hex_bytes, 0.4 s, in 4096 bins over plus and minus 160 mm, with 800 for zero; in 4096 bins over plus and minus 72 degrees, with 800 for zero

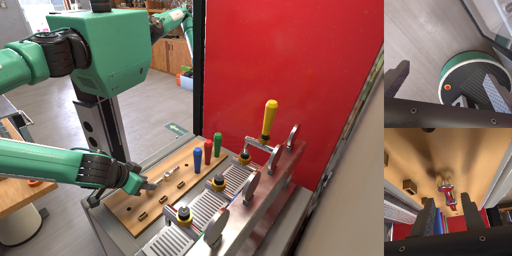R -143 515 472, 44 74 50, -74 0 67, 38. L 53 599 1248, 0 100 -1, 2 -1 -100, 110. Base. Camera 1431, 0 55 84, 100 1 0

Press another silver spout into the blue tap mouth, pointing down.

8C48068D3800800800A7B800800800800800800000800800800
